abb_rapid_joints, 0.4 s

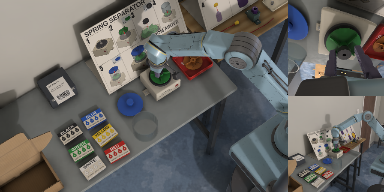R joints -30 37 2 85 -19 67 -14, 549 295 887, 0 1 -100, 46 -89 -1, 38. Torso joints 411. Camera -222 815 2521, 39 -23 -89, -57 -82 -4
MoveAbsJ [-29.6,37.3,2.1,85.5,-19.0,66.7,-13.8], vmax, fine, tool0;
g_MoveTo 37.7;
Set_torso [411.2];

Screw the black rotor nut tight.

MoveAbsJ [-20.5,36.3,15.2,89.0,-28.1,65.5,-58.7], vmax, fine, tool0;
